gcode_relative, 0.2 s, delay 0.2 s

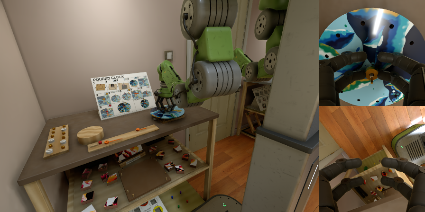R 369 -415 924, 0 0 -100, -86 51 0, 30, tips 18 -23 131, 18 23 131, -18 23 131, -18 -23 131. L 457 102 880, -2 7 -100, 96 27 0, 16, tips 18 16 131, 18 -16 131, -18 -17 131, -18 17 131. Base. Camera -230 537 1211, 81 -47 -34, -51 -86 -5

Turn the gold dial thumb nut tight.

T2 G91 G1 X5.5 Y-2.3 Z0.1 A0.0 B0.1 C-19.9 S15.4
T2 M100 (ring) 0.0 -1.0 -0.2
